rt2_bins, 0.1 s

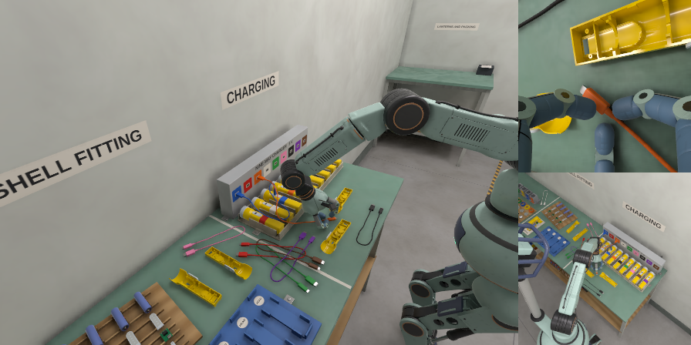R 444 194 7, -39 -39 -84, 60 58 -55, 18, tips 0 -17 133, 14 8 133, -15 9 132. Base. Camera 198 924 679, 51 -68 -53, -81 -58 -4

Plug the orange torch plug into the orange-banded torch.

0 128 129 127 128 128 128 222 128 128 128 128 128 128 128 128 128 128 128 128
